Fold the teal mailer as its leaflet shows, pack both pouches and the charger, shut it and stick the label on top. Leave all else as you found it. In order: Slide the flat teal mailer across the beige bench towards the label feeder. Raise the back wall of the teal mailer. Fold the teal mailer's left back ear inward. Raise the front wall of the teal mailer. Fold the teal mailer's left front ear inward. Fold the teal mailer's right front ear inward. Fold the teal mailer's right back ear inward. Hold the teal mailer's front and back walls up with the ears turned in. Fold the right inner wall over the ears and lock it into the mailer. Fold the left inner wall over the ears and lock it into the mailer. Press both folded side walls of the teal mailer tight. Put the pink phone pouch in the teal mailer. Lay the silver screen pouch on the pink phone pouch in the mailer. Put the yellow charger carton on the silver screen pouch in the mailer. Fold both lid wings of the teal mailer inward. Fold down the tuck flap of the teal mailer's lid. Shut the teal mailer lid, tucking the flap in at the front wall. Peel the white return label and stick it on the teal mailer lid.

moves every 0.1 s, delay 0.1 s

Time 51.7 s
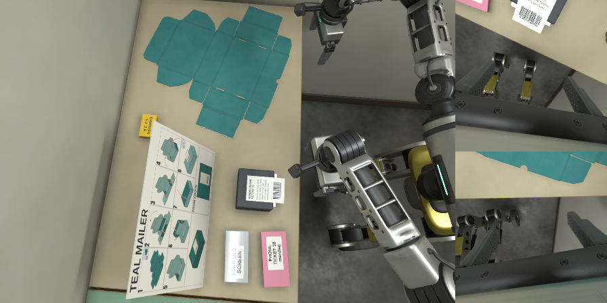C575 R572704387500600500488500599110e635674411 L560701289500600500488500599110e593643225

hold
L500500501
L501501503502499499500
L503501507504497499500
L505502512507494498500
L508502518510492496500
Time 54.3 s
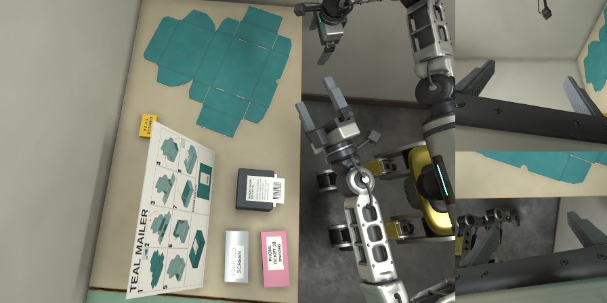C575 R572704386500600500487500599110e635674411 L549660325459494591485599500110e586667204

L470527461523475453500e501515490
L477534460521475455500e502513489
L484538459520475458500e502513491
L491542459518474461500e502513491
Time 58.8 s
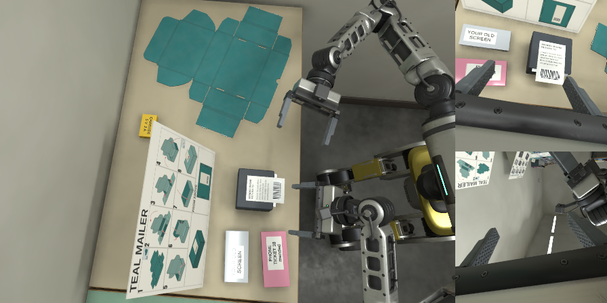C575 R548677306462497407592507462110e618696407 L547712266434574509514500599110e590686191

R474479507457510459500
R473488512457509459500e491515492
R473498516457507459500e492516492
R474507518457507461500e492515492
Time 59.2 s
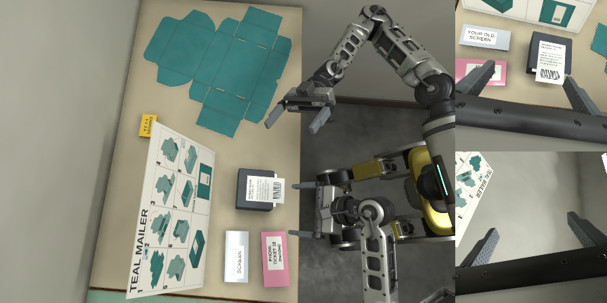C575 R537668309438472426565430472110e614702404 L547712266434574509514500599110e590686191

R477516518458508462500e492514491
R480523518459509463500e493513492
R484530516461509464500e493512492
R488535514464510467500e493511492
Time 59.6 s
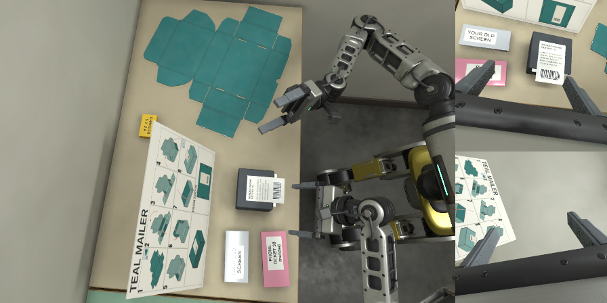C575 R527675317415476453513404525110e610708401 L547712266434574509514500599110e590686191

R493538513466511469500e494511492
R499540511468511471500e495511492
R503541509471512472500e495510493
R506539508475513474500e494509492
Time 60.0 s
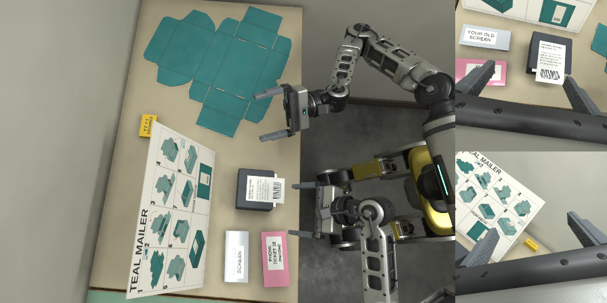C575 R524691322403502474480433572110e608713397 L547712266434574509514500599110e590686191

R509536507478513477500e495508493
R512535506481513479500e496508493
R514532504484512482500e497507494
R514527503486511484500e497506494
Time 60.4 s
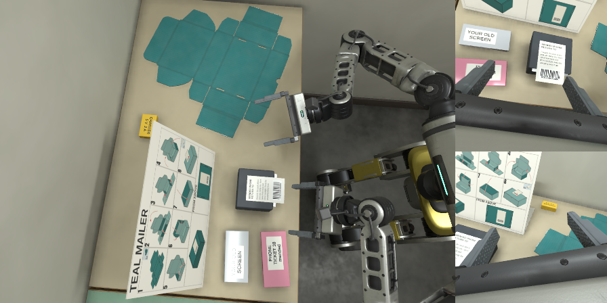C575 R528708325405530488479472593110e606717394 L547712266434574509514500599110e590686191

R513524503488511486500e497506494
R513520503491510488500e497505495
R512516502493508490500e497503497
R509512502495506492500
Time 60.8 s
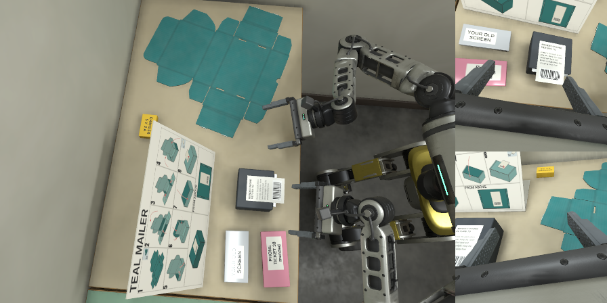C575 R534719326413548495491493599110e605719392 L547712266434574509514500599110e590686191

R506509501497504495500
R504505501498503497500
R502502501
hold
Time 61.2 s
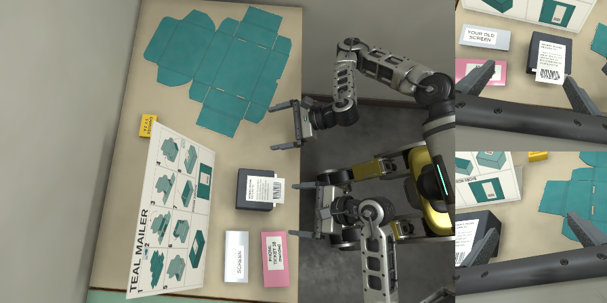C575 R537723327417555498498500600110e604721391 L547712266434574509514500599110e590686191

R500500500
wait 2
Re501506496
Re505519489
Re507528482
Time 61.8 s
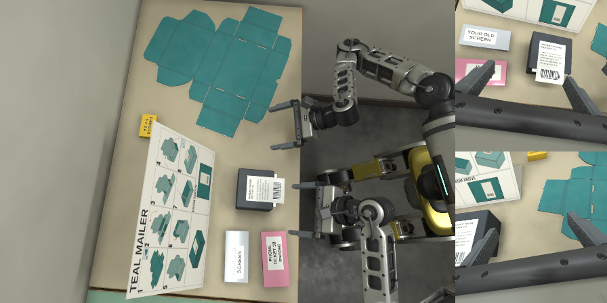C575 R537723327417556499498500600110e605722390 L547712266434574509514500599110e590686191

Re508531477
R500500500500500500500e509531474
Re509529471
Re509527469
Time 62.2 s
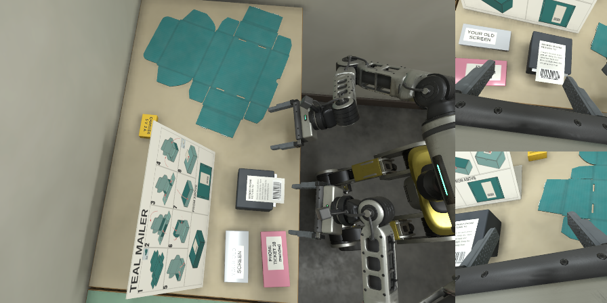C575 R537723327417556498498500600110e608735381 L547712266434574509514500599110e590686191

Re509526466
Re509524464
Re509520463
Re507513473
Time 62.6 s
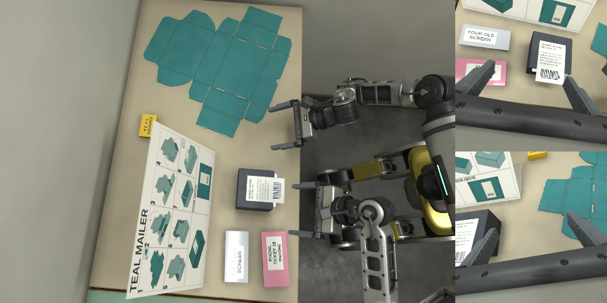C575 R537723327417556498498500600110e613748362 L547712266434574509514500599110e590686191

hold
hold
hold
R500495500e500495500 L500495500e500493500
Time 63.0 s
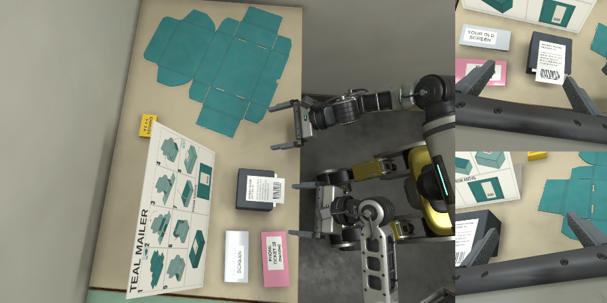C575 R537723327417556498498500600110e614750359 L547712266434574509514500599110e590686191

R500488500e500487500 L500487500e500485500
R500482500e500481500 L500481500e500480500
R500481500e500480500 L500481500e500480500
R500485500e501484500 L500485500e500484500
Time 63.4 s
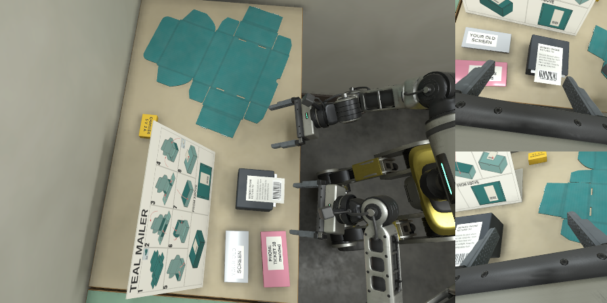C575 R537718327417556498498500600110e614745359 L547707266434574509514500599110e590680191

R500493500e501491500 L500493500
hold
hold
hold
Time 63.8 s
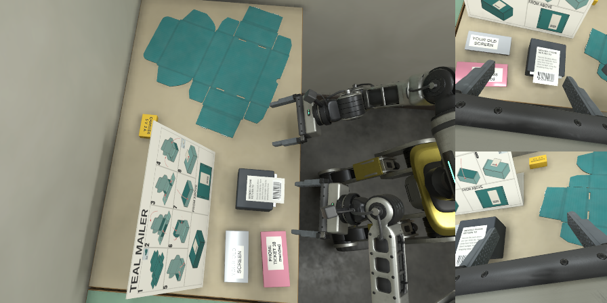C575 R537714327417556498498500600110e614740359 L547703266434574509514500599110e590676191

hold
B497500504
B485500516
B470499533
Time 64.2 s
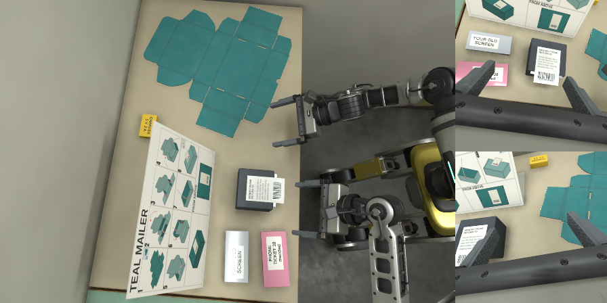C575 R537714326417556498497500600110e614741359 L548703265434575509513500599110e591676190

R503498499 L503498499 B457498547
R502498499 B451498554
R500499499 L501500499 B452498552
B461498543
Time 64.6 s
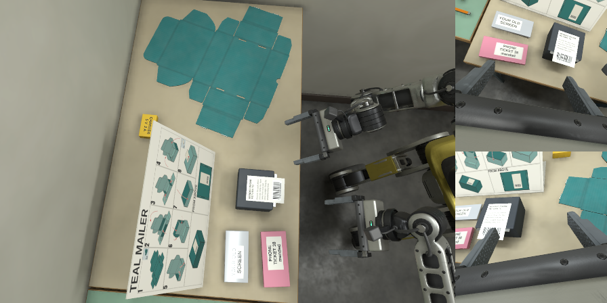C575 R552714311418556486483500598110e621741355 L571703252433574499498500600110e621676185

B476499527
R498502501 L497501501
R498502501 L497501501 B501500495
B502500486
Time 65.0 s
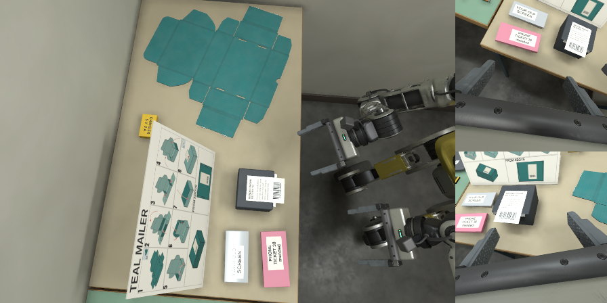C575 R558714306419556481477500597110e627741354 L582703249433574495492500600110e640676184

B501500479
B500500472
R500500501 B499500465
L500500501 B499500458
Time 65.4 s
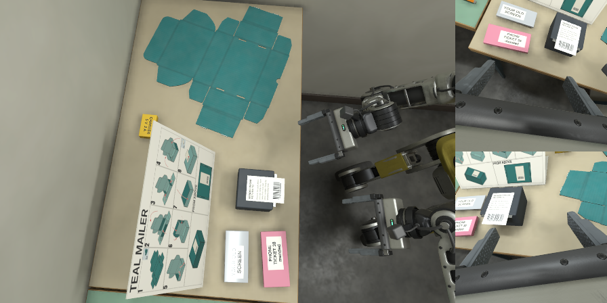C575 R560714315418556486483500599110e630741357 L579703256433574499499500600110e634676187

B500500451
B500500445
B500500440
B500500435
